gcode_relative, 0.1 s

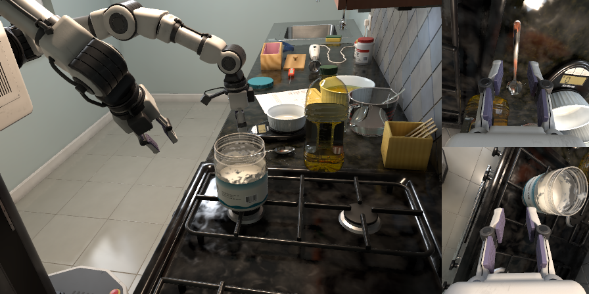R 656 -104 244, 13 51 -85, 84 40 37, 32. L 756 235 100, 7 2 -100, -28 96 0, 36. Camera 945 -687 567, -24 84 -48, 97 22 -9

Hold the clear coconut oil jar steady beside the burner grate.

T1 G91 G1 X5.1 Y8.0 Z-1.6 A2.2 B1.1 C-3.5 S31.5
T2 G91 G1 X-0.4 Y-0.1 Z-7.6
